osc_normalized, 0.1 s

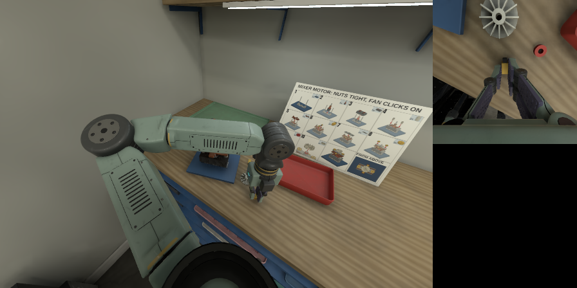R 501 -119 883, 0 0 -100, 11 -99 0, 11. Base. Head 3 42. Camera 239 4 1350, 74 4 -67, 5 -100 0

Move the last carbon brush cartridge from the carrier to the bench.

[0.000, -0.001, 0.003, 0.000, 0.000, 0.000, 0.56, 0.000, 0.000, 0.000, 0.000, 0.000]
